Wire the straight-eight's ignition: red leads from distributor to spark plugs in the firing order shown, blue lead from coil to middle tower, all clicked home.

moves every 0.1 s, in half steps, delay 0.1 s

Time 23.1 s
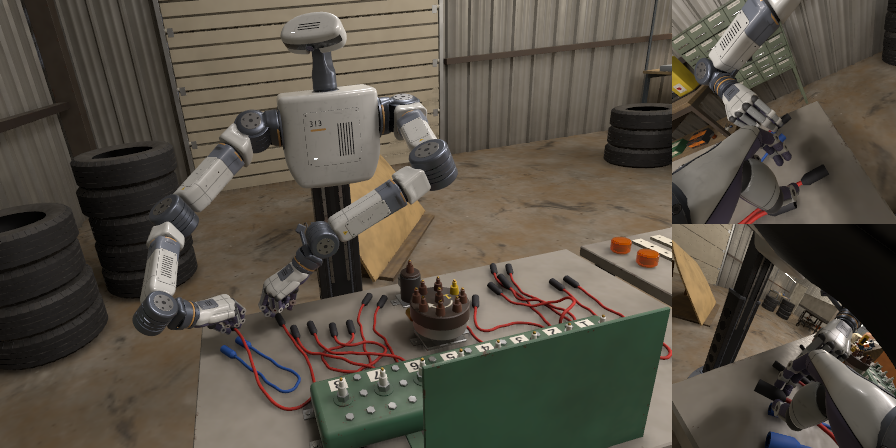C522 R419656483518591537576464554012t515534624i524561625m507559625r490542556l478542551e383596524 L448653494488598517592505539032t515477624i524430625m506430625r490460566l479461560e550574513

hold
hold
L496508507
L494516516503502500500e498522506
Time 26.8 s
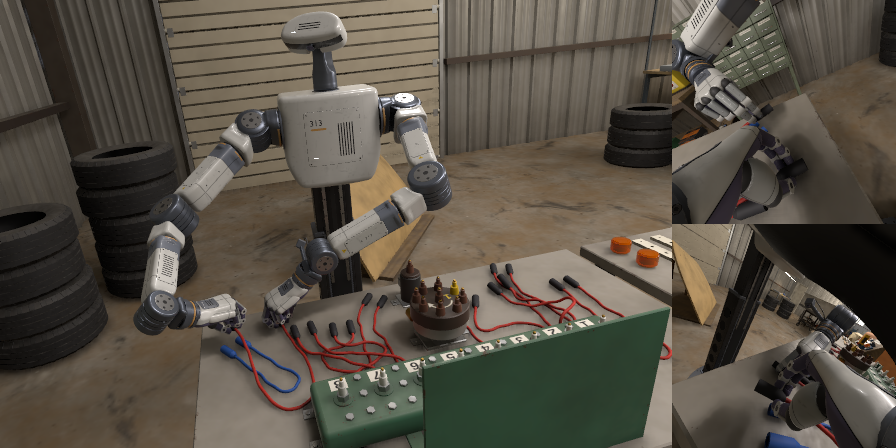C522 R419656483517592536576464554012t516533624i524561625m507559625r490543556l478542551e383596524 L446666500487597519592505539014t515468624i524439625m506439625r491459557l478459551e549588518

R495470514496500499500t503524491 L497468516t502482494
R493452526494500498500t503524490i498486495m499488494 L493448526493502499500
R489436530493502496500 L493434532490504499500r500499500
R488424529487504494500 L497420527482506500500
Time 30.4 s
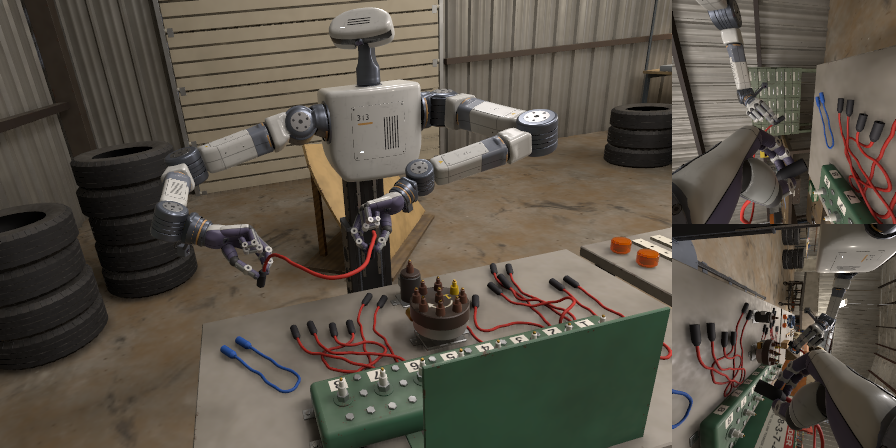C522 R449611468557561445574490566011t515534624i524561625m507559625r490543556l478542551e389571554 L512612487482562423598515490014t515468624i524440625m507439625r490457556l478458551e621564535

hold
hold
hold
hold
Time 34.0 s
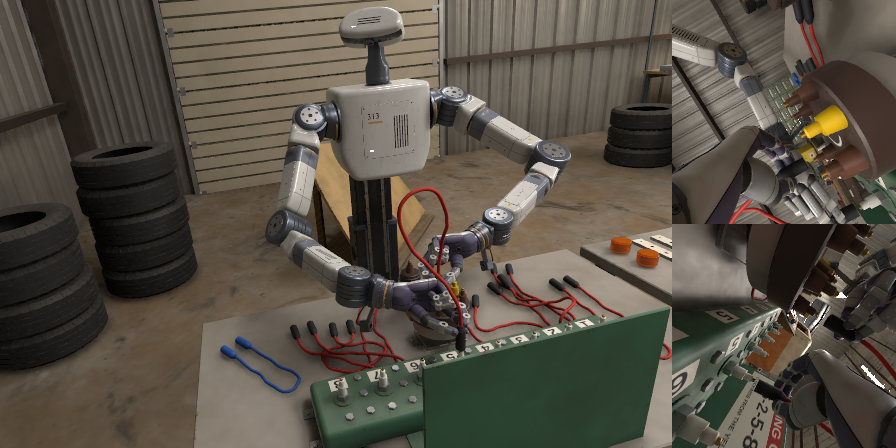C522 R544632430554518418583499555011t515534624i524561625m507559625r490543556l478542551e456613524 L542624463464521409593500463014t515468625i524439625m507439625r490457556l478458551e637591555

hold
hold
hold
L500500500
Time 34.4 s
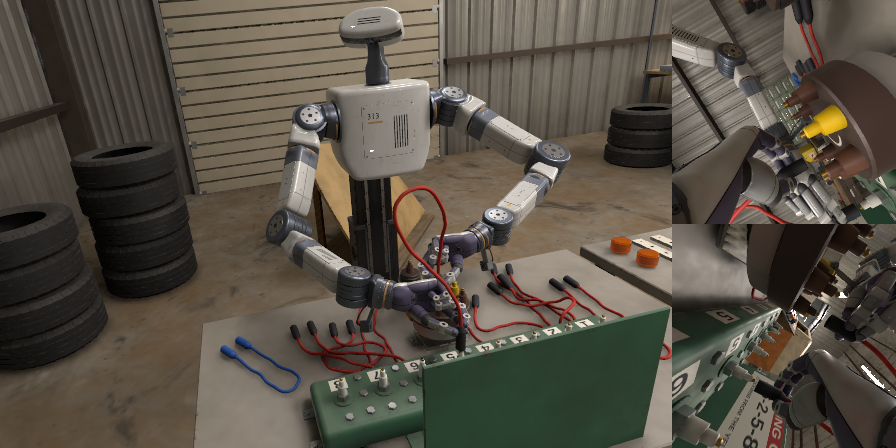C522 R544631430554518418584499555011t515534624i524561625m507559625r490543556l478542551e456613524 L542624463464521409593500463014t515468625i524439625m507439625r490457556l478458551e637591555

R498500499
hold
hold
hold
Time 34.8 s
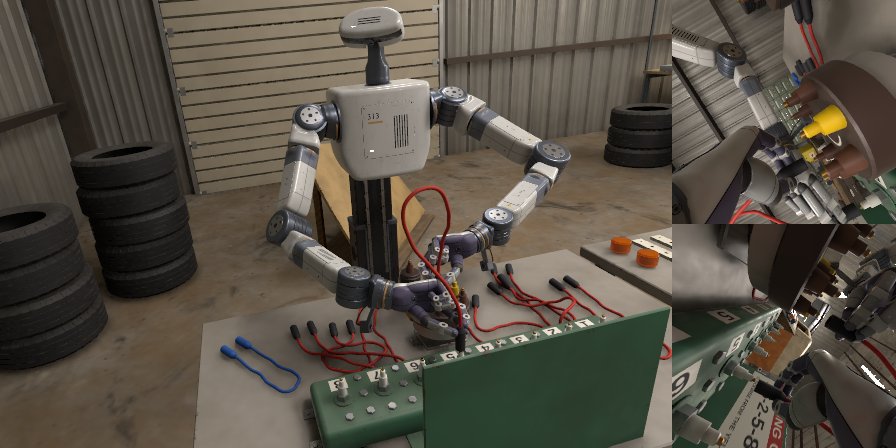C522 R544632430554518418584499555011t515534624i524561625m507559625r490543556l478542551e456613524 L542624463464521409593500463014t515468625i524439625m507439625r490457556l478458551e637591555

hold
R503498503504500501500 L504508501497500503500
R506498505506500502500 L507514501496500505500
R505504504 L509520502496500505500t502482494m499507498
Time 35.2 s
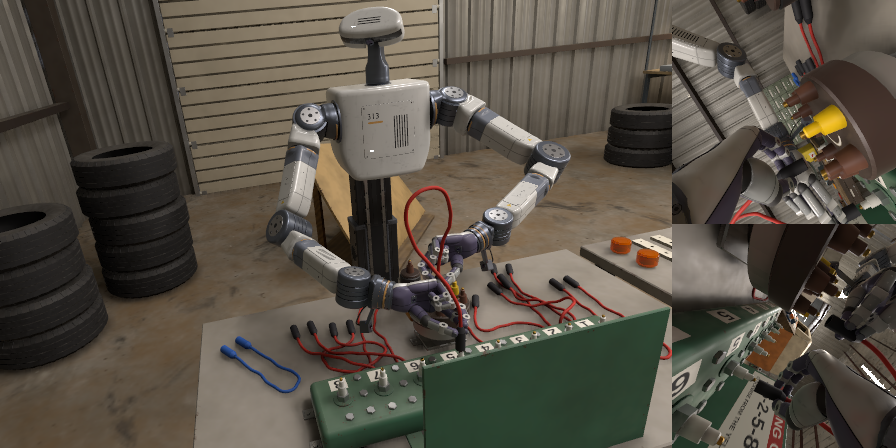C522 R544632430554519418584499555011t515534624i524561625m507559625r490543556l478542551e456613524 L542624463464520409593500463014t515468625i524439625m507439625r490457556l478458551e636592555

R503510503503500500500e498498499 L504518501497500503500
R502516501 L502518501
R500514500 L500516500
R500512500 L500512500
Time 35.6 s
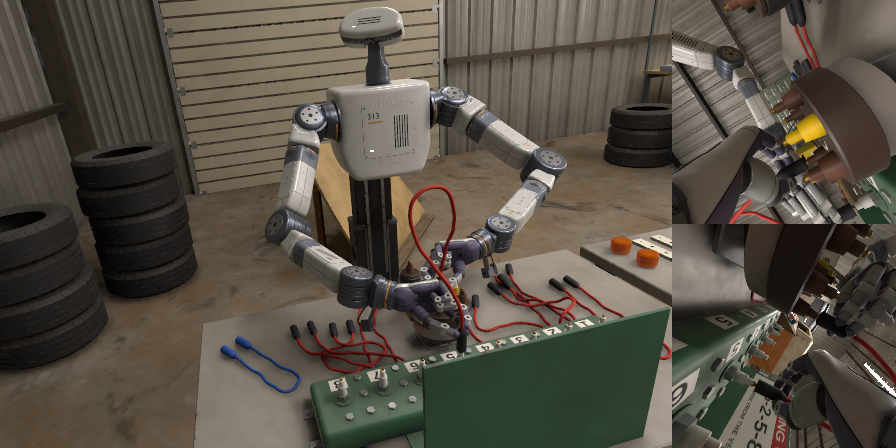C522 R545633430554521419584498555011t515534624i524561625m507559625r490543556l478542551e456613524 L544628464464518409593502463014t515467625i524439625m506439626r490457556l478458551e635597558

R500508500 L500510500
hold
hold
hold
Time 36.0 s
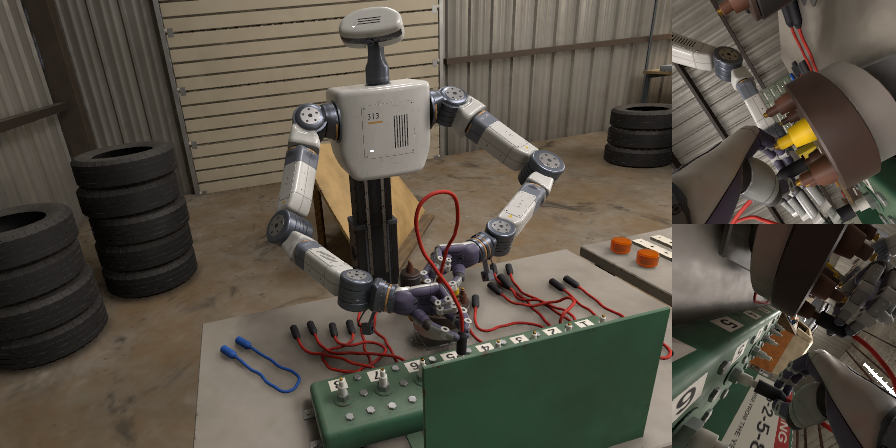C522 R545635430554521418584498555011t515534624i524561625m507559625r490543556l478542551e457613524 L544630464464517409593502463014t515467625i524439625m506439626r490457556l478458551e634598558

hold
R500502500
hold
R498504499t505535483i496482493m498482491 L501504498t503474489i498514495m500512494
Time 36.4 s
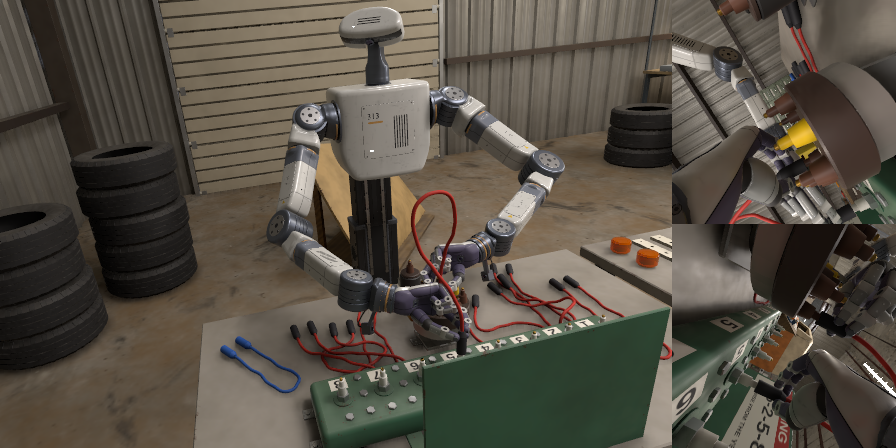C522 R545635430554521418584498555011t515534624i524561625m507559625r490543556l478542551e457613524 L544630464464517409593502463014t515467625i524439625m506439626r490457556l478458551e634598558

R498508499t505538481i496481492m498481490 L501506498t505466484i497518493m499516492
R500512497502500501500t506538480 L503512497t505462480i496520491m499519490
R498518496i498480492 L505518497503498500500t506463481
R497528495502502504500t505539480m497481490 L507524492
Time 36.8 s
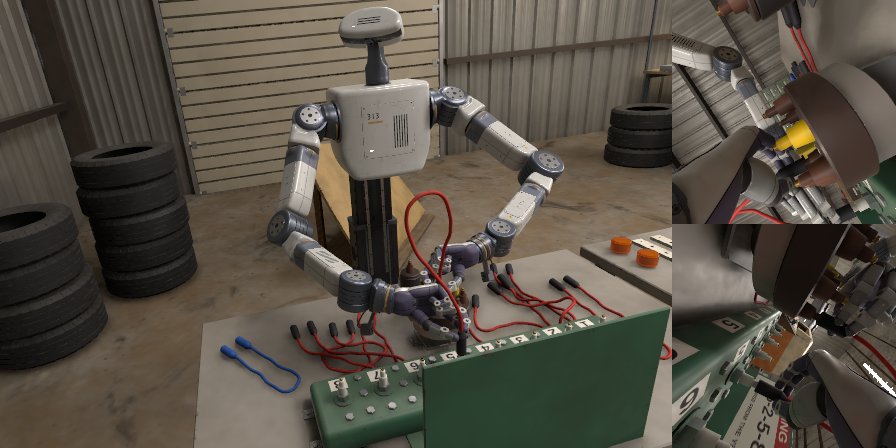C522 R544635430554521418584498555010t516534624i523560625m508558625r490543556l478542551e457613524 L544630464464517409593502463012t514466624i524439625m505439626r490457556l478458551e634599558

R494534492t504540479i497480492 L508528491i498521491
R495536490505502504500m496480490 L506528490503500497500
R494536489 L508530491
R495536488
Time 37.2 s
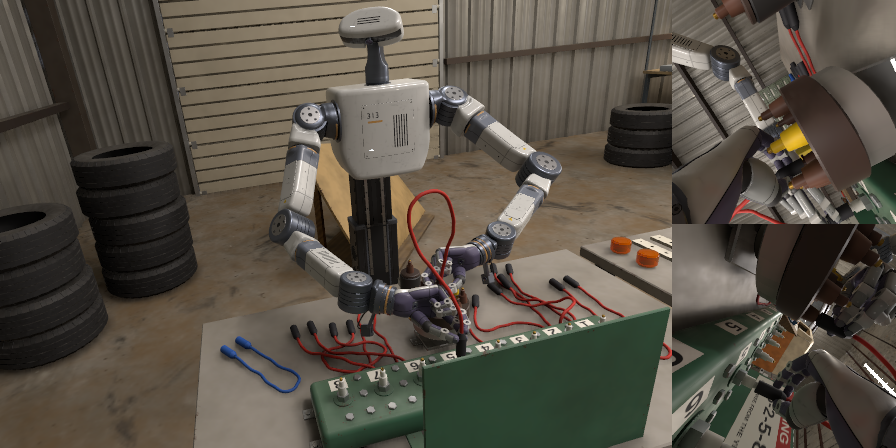C522 R544636431554521418584498555009t514535624i526559625m505558625r490543556l478542551e459614524 L544632464464517408593502463012t513466624i522439625m505438626r490457556l478458551e633600558

Rt506540479m497478489 L509528487504498498500
hold
hold
hold
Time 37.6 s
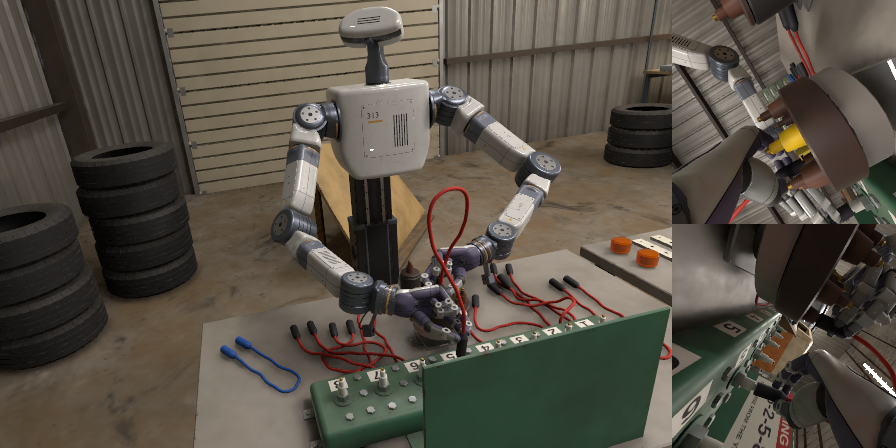C522 R545636431554521419584498555009t513535624i527558625m508559626r490543556l478542551e459614524 L544632464463517409593502463012t513465624i522438625m505438626r490457556l478458551e633600558

hold
hold
R486538482t508543476i493479491m497476487 L509530487t508461479m500520489
R482542481505502507500t508545474i492478490m497475486 L509534484505498497500t508459476i498524490m500522488
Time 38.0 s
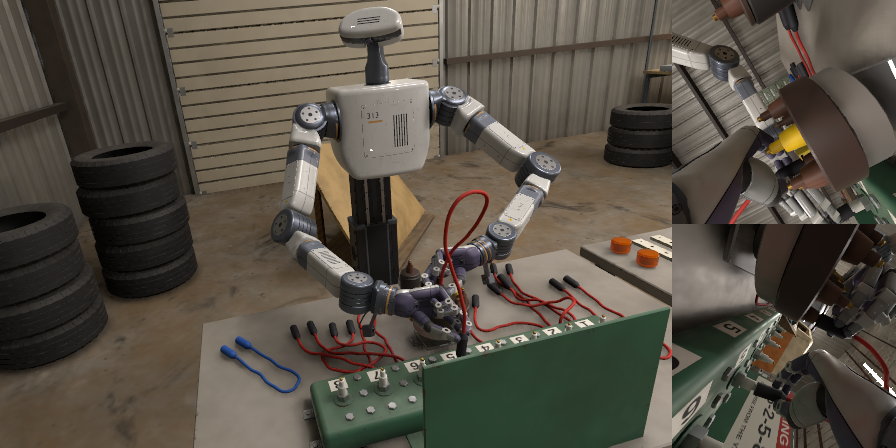C522 R545636431554521419584498555009t513535624i527558625m508559626r490543556l478542551e459614524 L544632464463517409593502463012t513465624i522438625m505438626r490457556l478458551e633600558

R480546480m497474485 L510538482m498522488
R481546476i489481491 L513538479
R486546477 L510534480
hold
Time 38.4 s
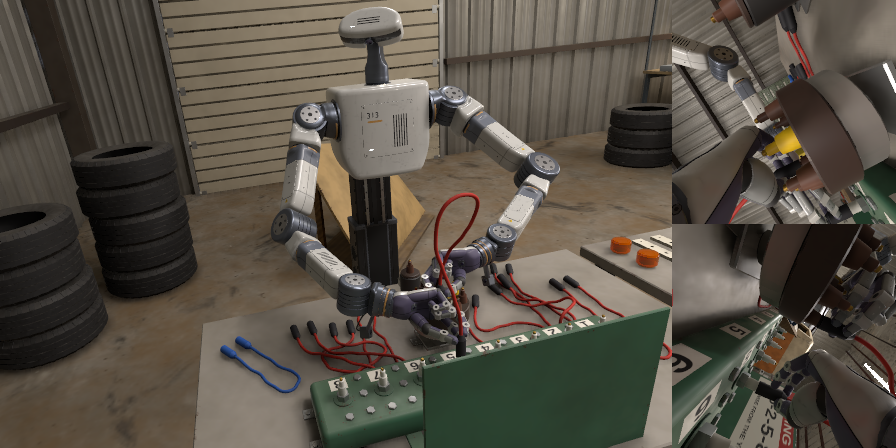C522 R544638431555522419583497555008t513536624i529558625m505559626r490543556l478542551e460614524 L544633464463518409593503463011t508464623i522439626m504437626r490457556l478458551e632601558

Rt508545473i490478490 L512532481
hold
hold
R489538479t509543475m499474486
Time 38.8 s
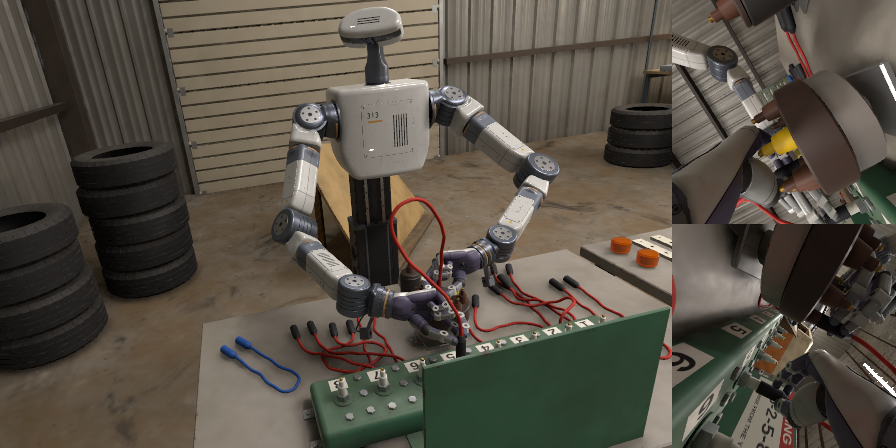C522 R543638431555522419583497556008t512536624i526559625m505560626r490543556l478542551e460614524 L544634463463518409593503463011t509463623i523438626m505437626r490457556l478458551e632601558

Rt508538480i495479492m499476488
Rt507534484i495481493m500478490l501500501
R493532481t507530486i495483493m500480490r500500501 L509522484
R496524483t505525490i495485495m500482492r500499502l501499502 L508518485
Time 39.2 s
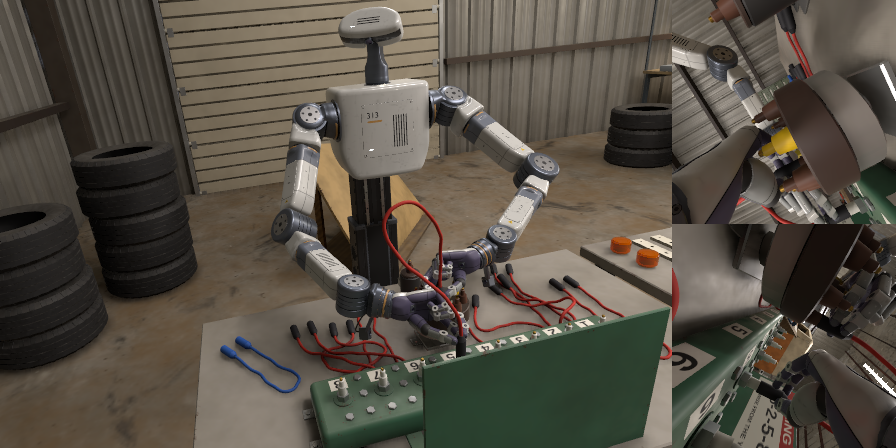C522 R543638431555522419583498556007t512538624i527560626m505560627r490543556l478542551e460614524 L544634463463518409593503463011t509463623i523438626m505437626r490457556l478458551e632601558

R500514484502502504500t505519493i497487496m500484493l500499502 L505510491500498497500
R503506487500502503500t504514495i498491497m497487494r500499502l500499502 L502504494
R506496490500502500500t504509498i498494498m499490496r500499503l500499502 L500498497498500499500
R508488494498502499500t504508498l501499503 L497494500
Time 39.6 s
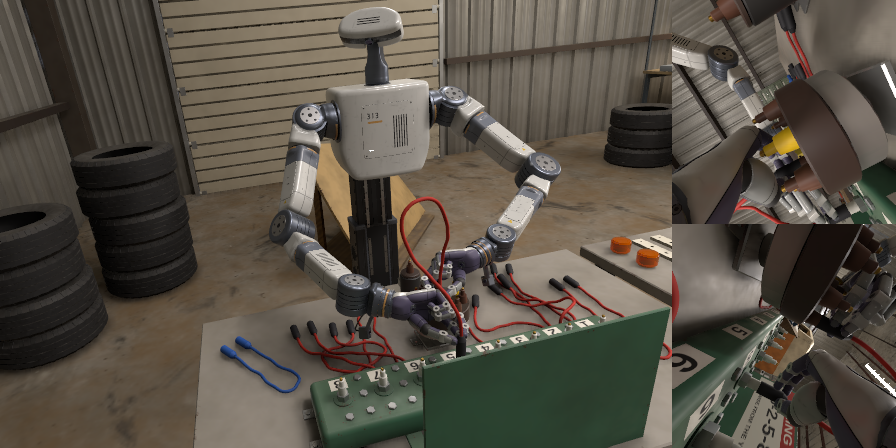C522 R543638431554522419583498555008t512537624i524560626m506560627r490542558l478541553e458614524 L544634464464519409593502464011t510464623i523438626m505437626r490457556l478458551e633600558

R507488495i498495498m500492497r500499503 L497492500497500500500
R507490495t502510497
Rt500511497m500495498l500500501
hold
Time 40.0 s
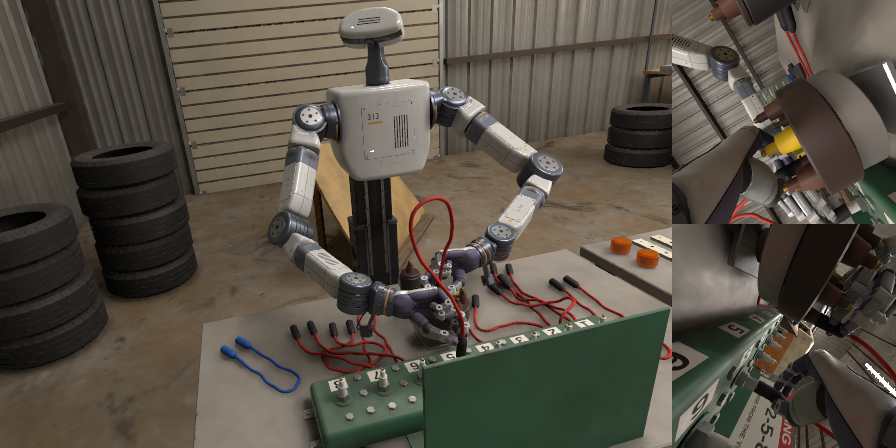C522 R544637431554522419584498555009t515535625i524559625m506558626r490541562l479540556e457614525 L544633464464518408593502464011t511464623i524438626m505437626r490457556l478458551e634600559

hold
Rt499511496i500496499r500500501l500500501
hold
hold
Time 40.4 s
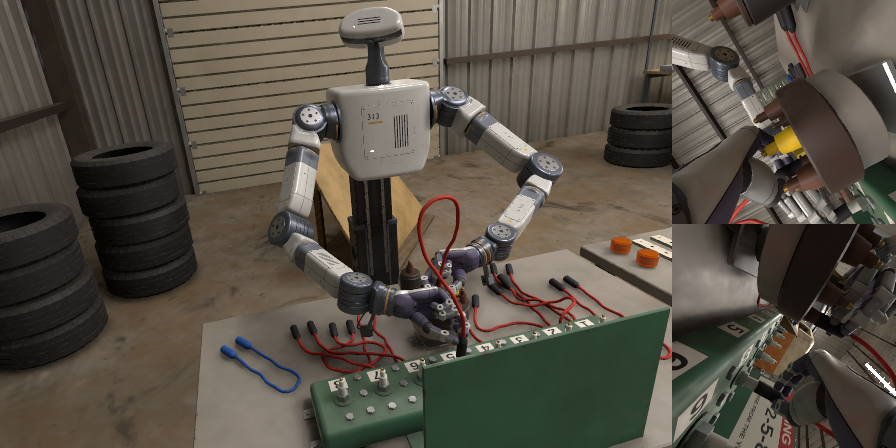C522 R544637431554522419584498555009t514535625i524559625m506558627r490541562l479540556e457614525 L544633464464518408593501464011t511464623i524438626m505437626r490457556l478458551e634600559

R503494497 Lt508460476
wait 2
Rt499506498i499498499m500497499 Lt504476490i498513495m500513494
Rt500501500i500499500m500499500 Lt500498500i500501500m500501500
Rt500498500i500502500m500502500 Lt500502500i500498500m500498500
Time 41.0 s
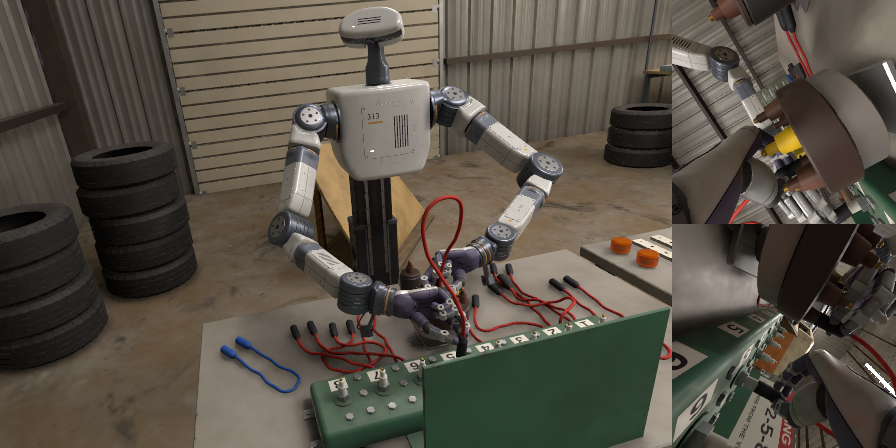C522 R544637431554522419584498555009t514535625i524559625m506558627r490541563l479540557e457614525 L544633464464518408593501464012t511465623i524438626m506437626r490457556l478458551e634600559

Rt500496500i500504500m500504500 Lt500503500i499496500m499496500
Rt500491500i500510500m500511499r500500501 Lt500506499i499495499m500494499r500501502l500501501
Rt500488500i500513500m500512499r500500502l500500501 Lt501506500m500497499r500503503l500502504
Rt500492500i500507500m500508499 Lt502505501i500499500m501500500r500502506l501503504
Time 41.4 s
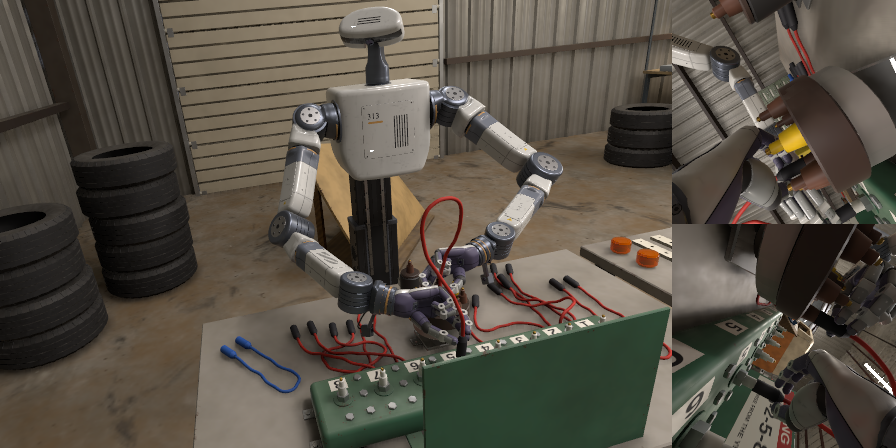C522 R544636430554522419584498555023t515528625i524566626m506565626r490541564l479540557e458614525 L543632464464517408593502463022t512470623i523434625m505432626r490458557l478459551e634600559

Rt500497500r500500502l500500502 L502504501t502501501m501502500r500500504l501501505
Ri499499500 Lr500500503
Lt501499500r500500502l500500503
Rl501499501 Lr500500502l500501502
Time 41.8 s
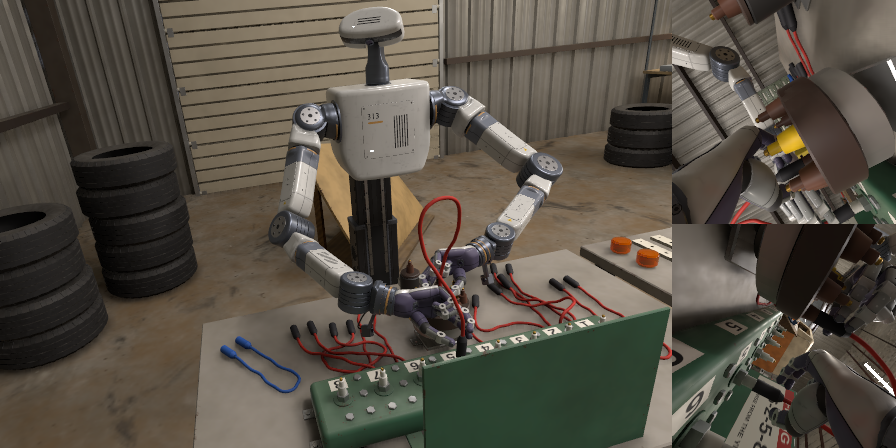C522 R544636430554522418584498555033t515523625i524571626m506571625r490540566l478540559e458614525 L544632464464517408593502464024t514473624i523433626m506433626r490459562l479460557e634600559

Lt501500500r500500502l500500502
R496496505e486496501 L502498507502500501500r500500502
R488488516503502500500 L508492521503500500500r500500502
R477478533507504501500 L514484539504500498500l501500501
R466470550511504502500 L521474558507500498500r500501501
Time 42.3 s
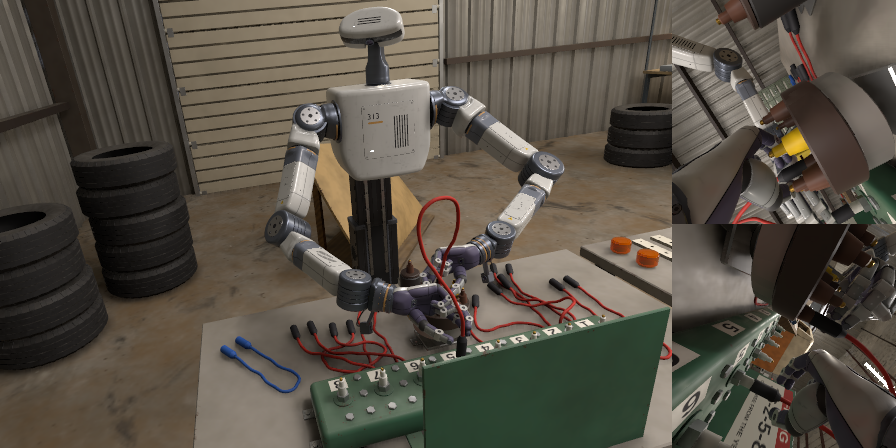C522 R543635432553523418584497554033t515523625i523571626m506571625r491540566l479539560e455614525 L545632466464519409593502464024t515473624i523433626m506433626r490459565l478461559e635600560

R457464564511504502500 L524470569507500498500
R454466574513506503500e397468524 L527468572507500498500
R450472584516506503500e391456527 L527468572510500498500
R445480593517506502500e390446531 L529464573513500498500
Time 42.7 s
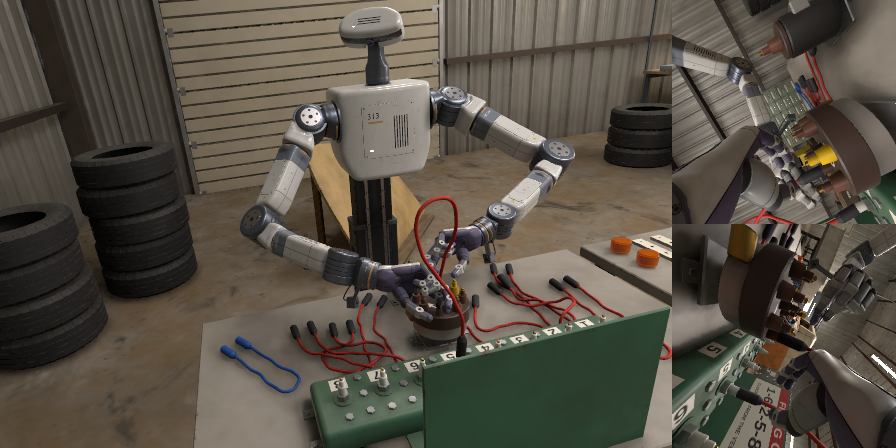C522 R535629445549530418586495550033t515523625i523571626m506571625r491540566l479539560e439611529 L550626479464523409593502464024t515473624i523433626m506433626r490460566l479461560e645593566

R443488601520506502500 L528458568518502495500
R443494607520508502500 L528450556526502491500
R450496602521508503500 L527446539533500489500
R461500586523508504500 L521454521533498489500
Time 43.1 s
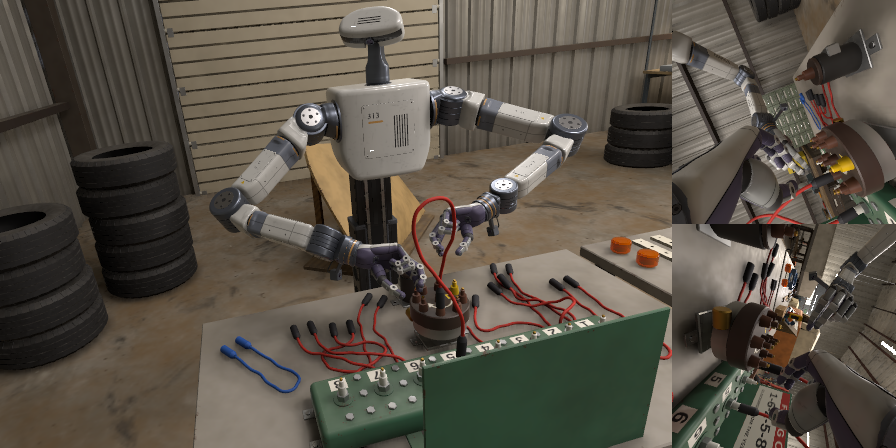C522 R524627467544542421589489544033t515523625i523571626m506571625r491540566l479539560e414595538 L556617492466539415593503464024t515473624i523433626m506433626r490460566l479461560e656569569

R475498571523508504500e457454518 L516466509531500492500e499384477
R486502565526510504500e474494530 L514472502529500491500e489396477
R494504567533512505500 L517472505535500491500e479388476
R501504565537516506500 L519472506539500489500e467374474
